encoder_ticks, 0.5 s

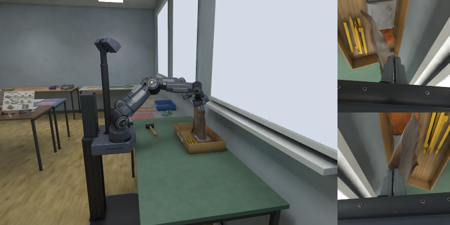R joints -30 60 -74 52 -110 -78 60, 693 -142 317, 38 41 -83, -91 0 -42, 2. L joints 6 50 36 53 -29 60 -76, 692 82 318, 38 -43 -82, 91 1 42, 2. Torso joints 594. Base. Camera 144 -1588 688, 19 95 -25, 98 -19 0
1708,2729,1207,2639,800,1163,2728,2,2112,2612,2454,2654,1723,2732,1180,2,594,0,0,2048

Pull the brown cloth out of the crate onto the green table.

1703,2722,1204,2641,798,1164,2727,0,2111,2604,2455,2656,1723,2731,1180,2,594,0,0,2048
